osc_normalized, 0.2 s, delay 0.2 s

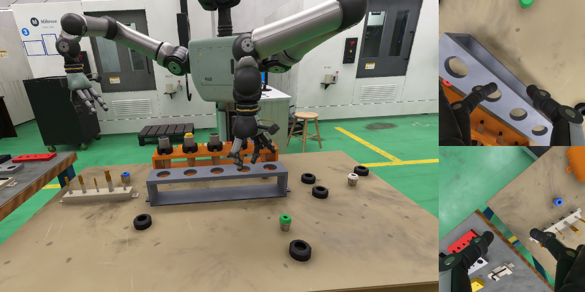R 478 -438 268, 1 1 -100, 12 99 1, 54, tips 0 -37 144, 23 102 129, 0 35 146, -23 101 131. L 495 231 150, 0 -1 -100, 92 -39 0, 43, tips 0 31 145, 23 -103 129, 0 -30 147, -23 -103 129. Base. Camera 1100 418 450, -85 -39 -36, -40 92 -5

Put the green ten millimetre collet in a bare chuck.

[0.000, 0.000, 0.000, 0.000, 0.000, 0.000, 0.14, 0.000, 0.000, 0.000, 0.000, 0.000, 0.000, 0.000, 0.000, 0.000, 0.000, 0.000, 0.000, 0.125, 0.248, -0.081, 0.000, 0.000, 0.000, 0.32, 0.000, 0.000, 0.000, 0.000, 0.000, 0.000, 0.000, 0.000, 0.000, 0.000, 0.000, 0.000, 0.000, 0.000, 0.000]
